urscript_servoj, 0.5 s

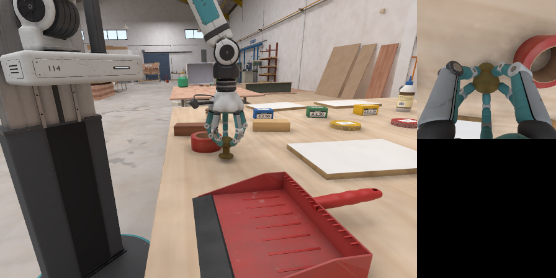R joints -36 43 111 0 26 -54, 449 285 66, 0 0 -100, 0 100 0, 47, tips 0 -31 145, 29 -10 145, 19 25 146, -19 26 146, -30 -10 146. Torso joints 766. Camera 816 -270 275, -59 75 -30, 79 61 -2
servoj([-0.6309, 0.7494, 1.9394, 0.0010, 0.4541, -0.9408])
rq_move(179)
set_thumb([0.000, -0.031, 0.145])
set_index([0.029, -0.010, 0.145])
set_middle([0.019, 0.025, 0.146])
set_ring([-0.019, 0.026, 0.146])
set_little([-0.030, -0.010, 0.146])
set_torso([0.766])

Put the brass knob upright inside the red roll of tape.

servoj([-0.7265, 0.5432, 2.0589, 0.0003, 0.5401, -0.8445])
rq_move(202)
set_thumb([0.000, -0.008, 0.134])
set_index([-0.001, 0.000, 0.127])
set_middle([-0.001, -0.001, 0.128])
set_ring([0.000, -0.001, 0.127])
set_little([0.002, 0.000, 0.127])
